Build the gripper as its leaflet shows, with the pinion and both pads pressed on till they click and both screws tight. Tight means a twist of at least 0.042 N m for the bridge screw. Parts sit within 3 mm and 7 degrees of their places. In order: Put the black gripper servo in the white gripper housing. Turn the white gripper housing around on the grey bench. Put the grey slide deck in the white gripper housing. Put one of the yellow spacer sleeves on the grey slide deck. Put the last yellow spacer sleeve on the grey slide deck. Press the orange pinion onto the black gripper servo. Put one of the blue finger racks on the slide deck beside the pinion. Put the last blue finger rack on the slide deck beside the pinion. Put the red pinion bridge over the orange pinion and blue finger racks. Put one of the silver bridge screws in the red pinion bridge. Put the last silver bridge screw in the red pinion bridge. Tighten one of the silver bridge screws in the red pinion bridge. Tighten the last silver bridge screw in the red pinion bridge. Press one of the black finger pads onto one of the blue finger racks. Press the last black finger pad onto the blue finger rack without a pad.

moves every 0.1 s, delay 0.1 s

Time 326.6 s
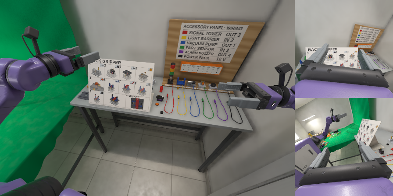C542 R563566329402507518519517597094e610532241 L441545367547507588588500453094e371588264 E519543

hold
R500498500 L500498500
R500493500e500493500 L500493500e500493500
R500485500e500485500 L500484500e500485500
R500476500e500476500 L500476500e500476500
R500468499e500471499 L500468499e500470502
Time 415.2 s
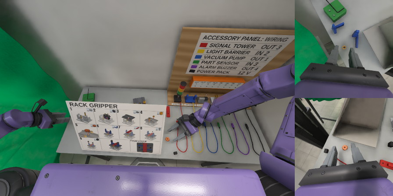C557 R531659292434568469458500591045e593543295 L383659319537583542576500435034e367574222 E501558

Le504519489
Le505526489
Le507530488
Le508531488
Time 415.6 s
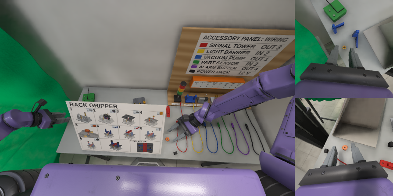C557 R531659292434568469458500591045e593543295 L383659319537583542576500435034e368580219 E501558

Le510533488
Le511534489
Le513537490
Le515539492
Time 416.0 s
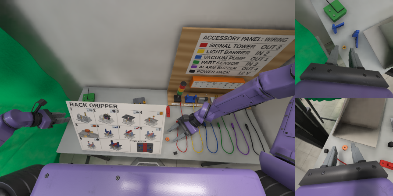C557 R531660292434568469458500591045e593543295 L383659319537583542576500435034e371587216 E501558

Le514533494
hold
hold
hold
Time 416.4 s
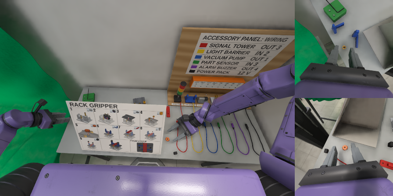C557 R531660292434568469458500591045e593544295 L383659319537583542576500435034e375598214 E501558

hold
hold
L505508504
L509517508
L513525512
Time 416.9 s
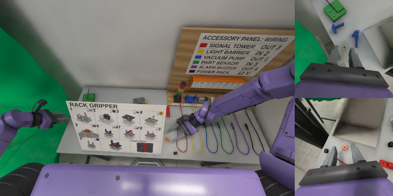C557 R531660292434568469458500591045e593544295 L384660319537583542576500435034e375599215 E501558

L513526512
L511521510
L507514506
L504507503
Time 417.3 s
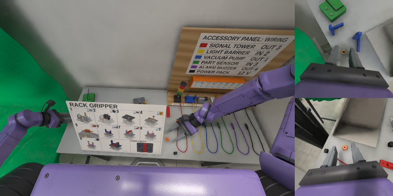C558 R531660292434568469458500591045e593544295 L388667323537583542576500435034e374601219 E501558

L502503501
hold
hold
hold
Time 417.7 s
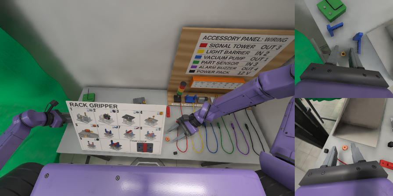C557 R531660292434568469458500591045e593544295 L388669323537583542576500435034e374601219 E501558

L500500500500500500466
hold
hold
hold
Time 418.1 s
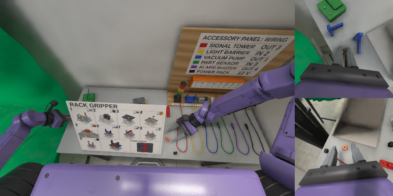C557 R531660292434568469458500591045e593544295 L388669323537583542576500435013e374601219 E501558

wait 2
L500489500
L501477500
L501458500
L503444500500501500500
L505432501500502500500
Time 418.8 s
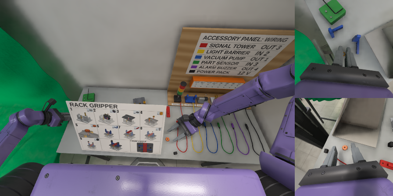C557 R531660292434568469458500591045e593544295 L389661323536583543576500435013e374598217 E501558

L508426502500503500500
L512423503500505500500
L515423503500506500500
L521424504500508499500
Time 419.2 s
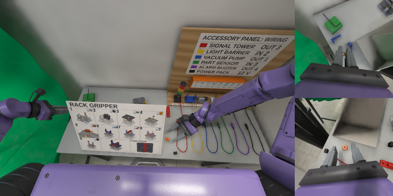C557 R531660292434568469458500591045e593544295 L390642324537583542574501433013e372595217 E501558

L527426505500510499500
L536429508499514499500
L543435510499517500500
L553445512500521500500
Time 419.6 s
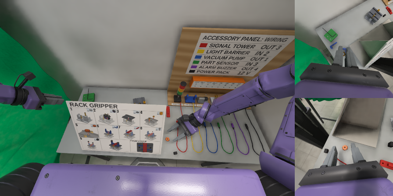C557 R531660292434568469458500591045e593544295 L397619325541583538568500426013e369590222 E501558

L560457513500524500500
L566472514500526499500
L568485514500527499500
L569498514500527499500
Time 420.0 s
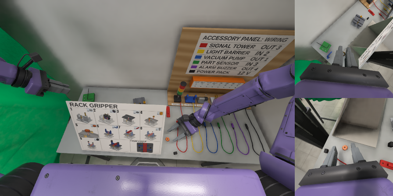C557 R531660292434568469458500591045e593544295 L414605329548583527549500413013e365581237 E501558

L568508514500527499500
L568516514500527499500
L568522515501527499500
L567528515501526499500
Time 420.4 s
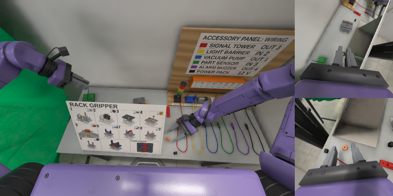C557 R531660292434568469458500591045e593544295 L438606334555583509518499402013e367565258 E501558

L566534515501526499500
L563542514501525499500
L560549513500523499500
L553556512501521499500
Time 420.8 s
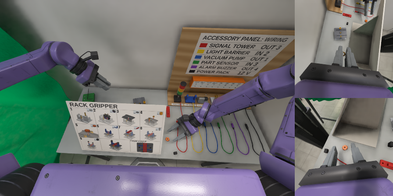C557 R531660292434568469458500591045e593544295 L457616339555583494490499400013e378558279 E501558

L546562510501518499500
L535566508501514499500
L525567505501510500500
L515559503501506500500
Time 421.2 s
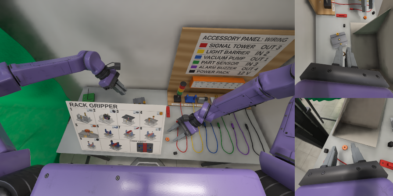C558 R531660292434568469458500591045e593544295 L471634342554583483471499404013e389563293 E501558

L508548502
L503533501
L500521501
L500512500
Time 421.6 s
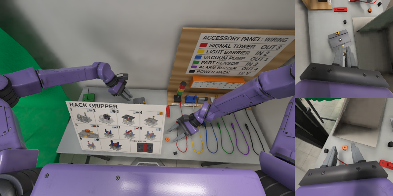C558 R531660292434568469458500591045e593544295 L474647342553583481467500405013e392567297 E501558

hold
hold
hold
hold
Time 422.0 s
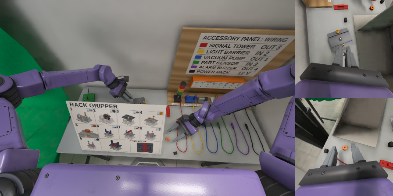C557 R531660292434568469458500591045e593544295 L474650342553583482468500405013e393569298 E501558

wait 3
Le506486503
Le511479506
L500499500e515471507
Le518468507
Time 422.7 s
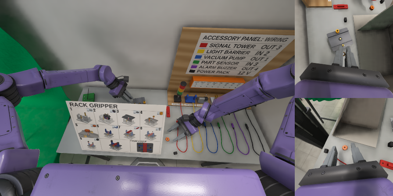C557 R531659292434568469458500591045e593543295 L475650342553583482468500405013e394566298 E501558

Le519471507
hold
hold
hold
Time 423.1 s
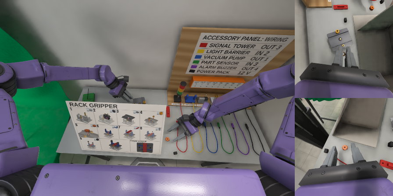C557 R531659292434568469458500591045e593543295 L474650342553583482468500405013e399557300 E501558

hold
hold
hold
L508501497
L516502495
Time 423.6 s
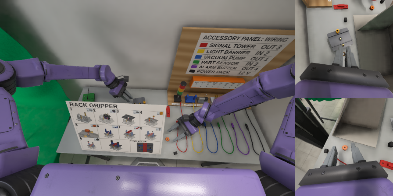C557 R531659292434568469458500591045e593543295 L474650342553583482468500405013e400557300 E501558

L522504493
L523505494500499500500
L518505496e511500506
L511505497
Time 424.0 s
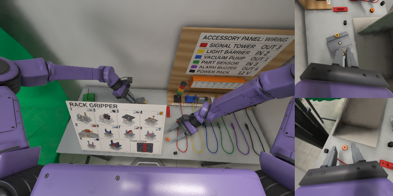C557 R531659292434568469458500591045e593543295 L480651341553583482468500405013e402557302 E501558

L505505498
L502506499
L500507499
L500507500
